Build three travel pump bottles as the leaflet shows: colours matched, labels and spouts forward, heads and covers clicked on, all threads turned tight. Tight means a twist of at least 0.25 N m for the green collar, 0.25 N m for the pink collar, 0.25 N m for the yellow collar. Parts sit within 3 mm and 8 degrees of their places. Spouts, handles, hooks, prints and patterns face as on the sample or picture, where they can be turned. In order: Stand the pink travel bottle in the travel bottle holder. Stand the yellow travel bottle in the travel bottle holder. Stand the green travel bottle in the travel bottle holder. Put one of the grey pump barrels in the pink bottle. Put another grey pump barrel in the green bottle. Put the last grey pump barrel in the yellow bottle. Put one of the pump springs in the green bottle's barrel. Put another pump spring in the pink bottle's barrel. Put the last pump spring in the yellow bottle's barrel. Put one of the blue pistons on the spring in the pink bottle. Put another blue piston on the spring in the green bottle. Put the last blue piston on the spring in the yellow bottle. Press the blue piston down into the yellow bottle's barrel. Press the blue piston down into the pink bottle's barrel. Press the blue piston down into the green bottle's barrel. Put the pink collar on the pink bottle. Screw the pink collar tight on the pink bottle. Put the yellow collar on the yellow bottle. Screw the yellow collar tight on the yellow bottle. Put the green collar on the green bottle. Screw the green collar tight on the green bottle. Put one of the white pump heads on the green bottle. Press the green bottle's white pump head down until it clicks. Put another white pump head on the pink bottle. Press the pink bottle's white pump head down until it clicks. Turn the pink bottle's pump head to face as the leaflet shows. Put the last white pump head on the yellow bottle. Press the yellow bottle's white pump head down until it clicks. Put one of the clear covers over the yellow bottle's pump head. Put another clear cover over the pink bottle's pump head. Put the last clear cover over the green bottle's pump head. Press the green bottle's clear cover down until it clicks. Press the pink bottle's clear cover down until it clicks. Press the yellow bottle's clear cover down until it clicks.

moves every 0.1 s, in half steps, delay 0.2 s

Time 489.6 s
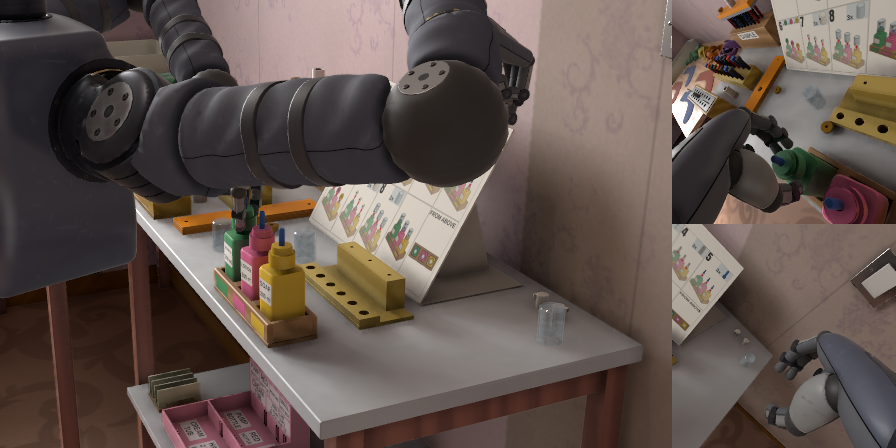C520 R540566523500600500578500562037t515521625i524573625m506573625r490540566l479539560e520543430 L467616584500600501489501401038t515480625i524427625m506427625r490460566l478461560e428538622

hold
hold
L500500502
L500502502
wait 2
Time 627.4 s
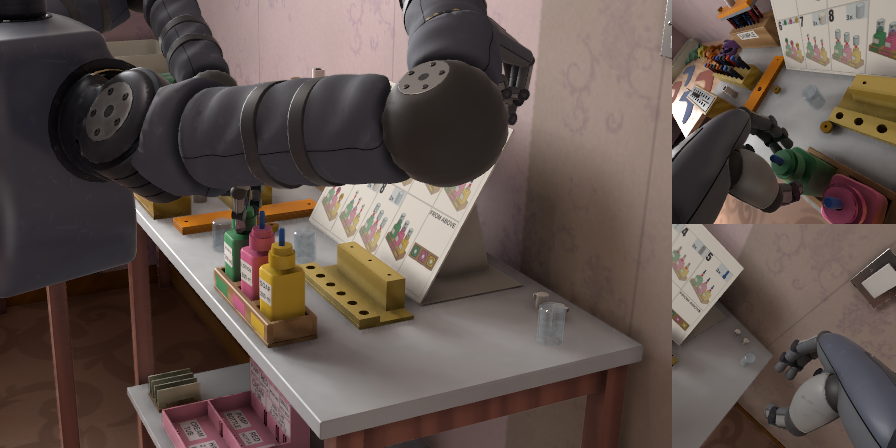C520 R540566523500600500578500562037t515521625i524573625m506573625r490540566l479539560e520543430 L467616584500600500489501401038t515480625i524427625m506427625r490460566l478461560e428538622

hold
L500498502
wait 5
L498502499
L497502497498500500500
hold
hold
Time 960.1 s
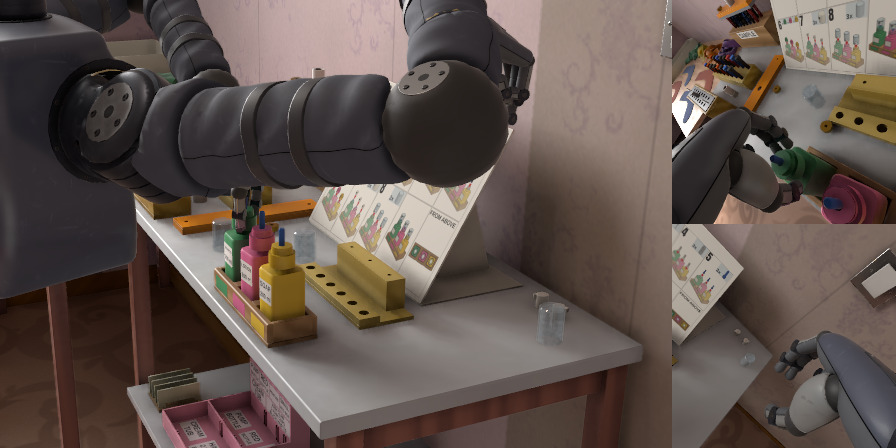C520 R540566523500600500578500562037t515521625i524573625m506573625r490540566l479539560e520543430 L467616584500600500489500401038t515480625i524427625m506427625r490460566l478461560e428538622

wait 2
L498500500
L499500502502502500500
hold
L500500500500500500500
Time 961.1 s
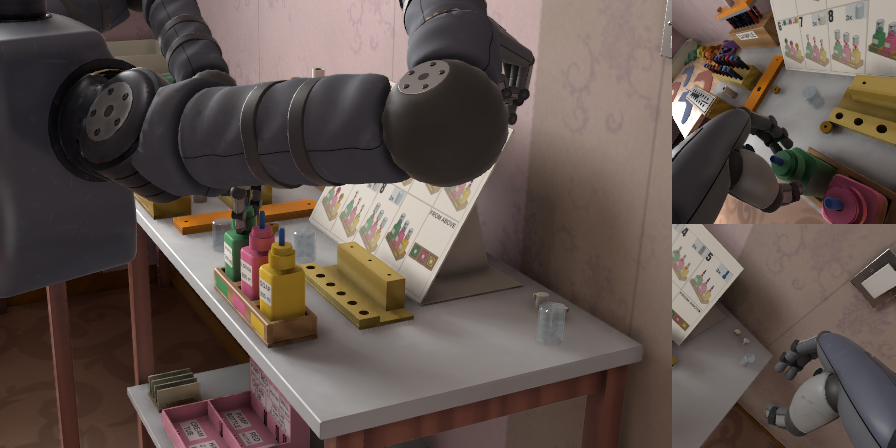C520 R540566523500600500578500562037t515521625i524573625m506573625r490540566l479539560e520543430 L467616584500600500488500401038t515480625i524427625m506427625r490460566l478461560e428538622

hold
hold
L498500499
hold
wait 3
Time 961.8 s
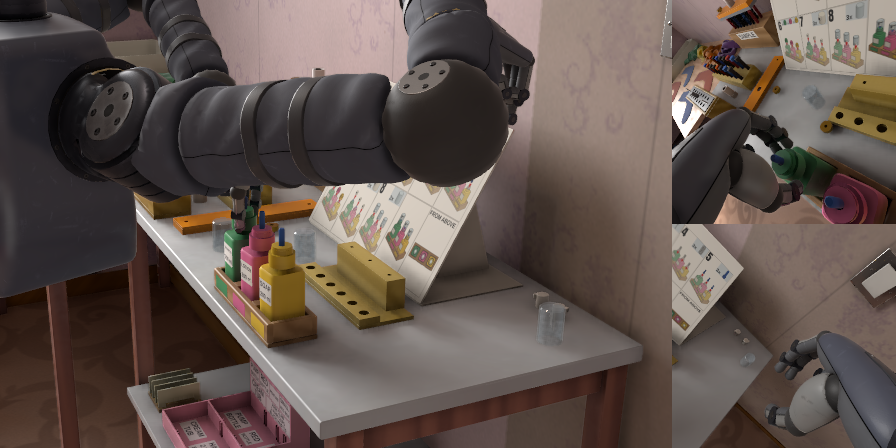C520 R540566523500600500578500562037t515521625i524573625m506573625r490540566l479539560e520543430 L467616584500600500488500401038t515480625i524427625m506427625r490460566l478461560e428537622

hold
L502500500
L502500500499498502500
hold
L500498500500500500500
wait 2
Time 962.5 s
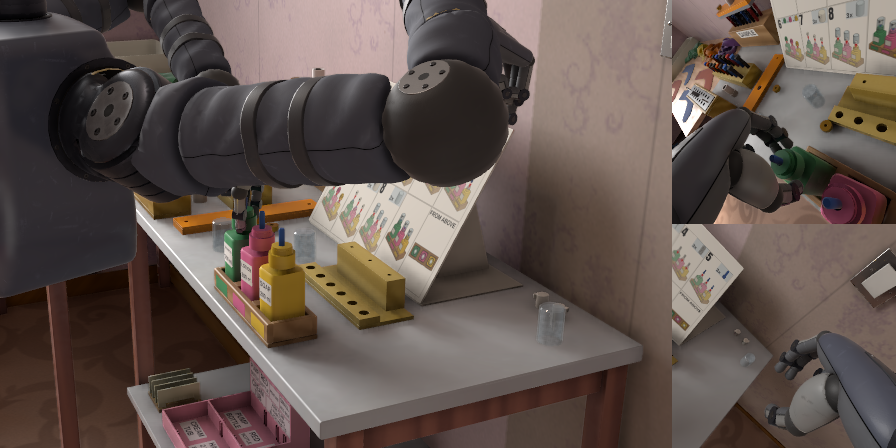C520 R540566523500600500578500562037t515521625i524573625m506573625r490540566l479539560e520543430 L467616584499600500489500401038t515480625i524427625m506427625r490460566l478461560e428538622

hold
hold
hold
L499500502
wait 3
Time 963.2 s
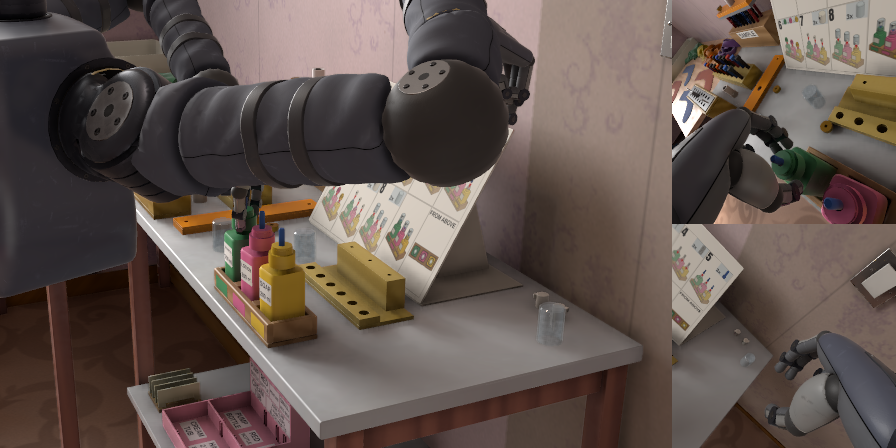C520 R540566523500600500578500562037t515521625i524573625m506573625r490540566l479539560e520543430 L467616584500600500489500401038t515480625i524427625m506427625r490460566l478461560e428537622

hold
hold
L500500498
L500502498500500498500
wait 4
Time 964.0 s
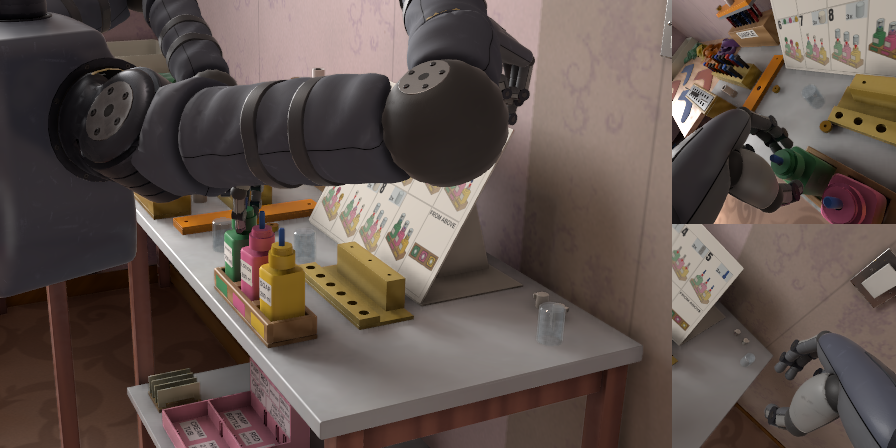C520 R540566523500600500578500562037t515521625i524573625m506573625r490540566l479539560e520543430 L467616584500600500489500401038t515480625i524427625m506427625r490460566l478461560e428538622

hold
L500498500502502500500
hold
L498498500500500502500
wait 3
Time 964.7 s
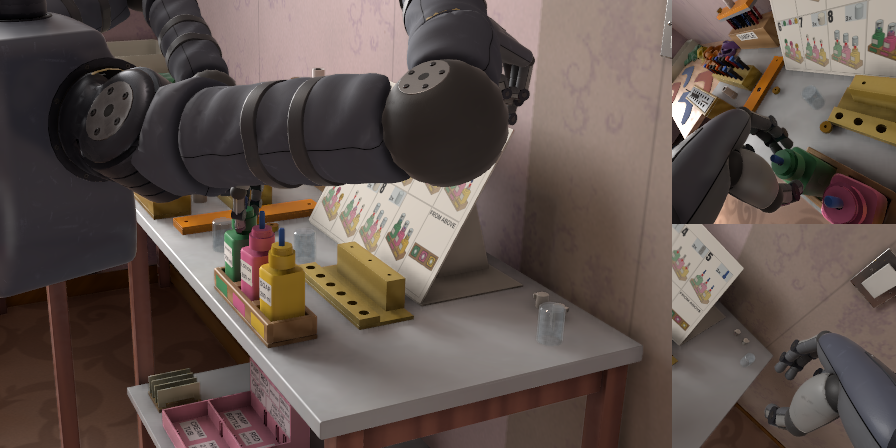C520 R540566523500600500578500562037t515521625i524573625m506573625r490540566l479539560e520543430 L467616584500600500488500401038t515480625i524427625m506427625r490460566l478461560e428537622

hold
L500500500
hold
L502502500500500498500
hold
L500500500
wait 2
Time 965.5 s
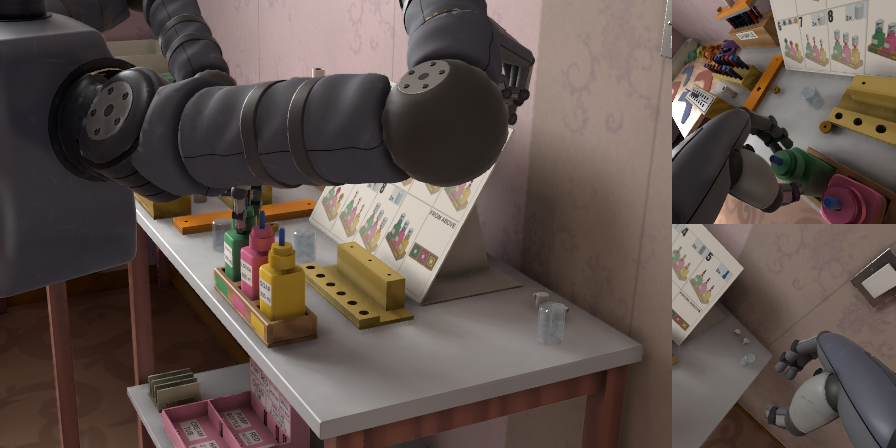C520 R540566523500600500578500562037t515521625i524573625m506573625r490540566l479539560e520543430 L467616584501600500488500401038t515480625i524427625m506427625r490460566l478461560e428538622

hold
hold
hold
L498500500500498502500
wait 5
L500498500
L500498500500502498500
hold
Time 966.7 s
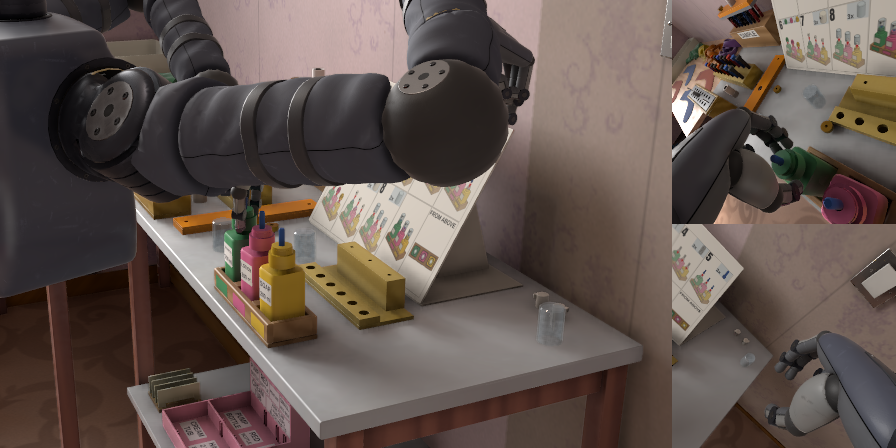C520 R540566523500600500578500562037t515521625i524573625m506573625r490540566l479539560e520543430 L467616584500600500489500401038t515480625i524427625m506427625r490460566l478461560e428538622

hold
hold
hold
L500502500499500502500
hold
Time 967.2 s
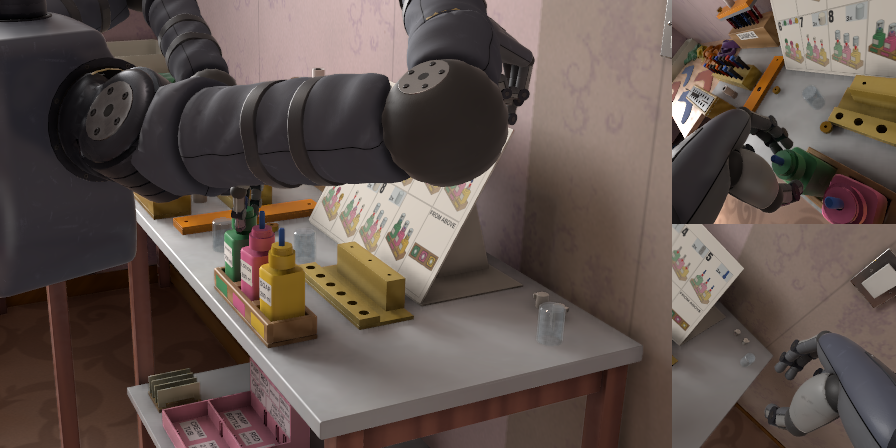C520 R540566523500600500578500562037t515521625i524573625m506573625r490540566l479539560e520543430 L467616584501600500488500401038t515480625i524427625m506427625r490460566l478461560e428537622

hold
hold
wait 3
L500500500502498500500
hold
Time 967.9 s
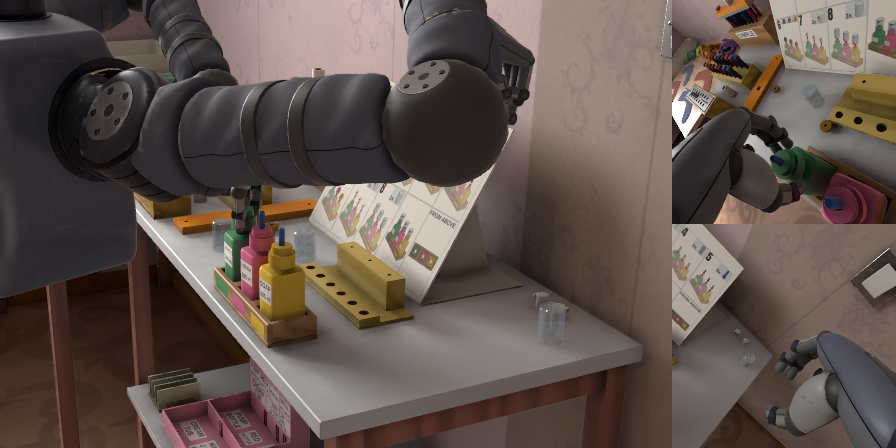C520 R540566523500600500578500562037t515521625i524573625m506573625r490540566l479539560e520543430 L467616584499600499488499401038t515480625i524427625m506427625r490460566l478461560e427538622

hold
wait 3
L498498500
L498498500500502498500
hold
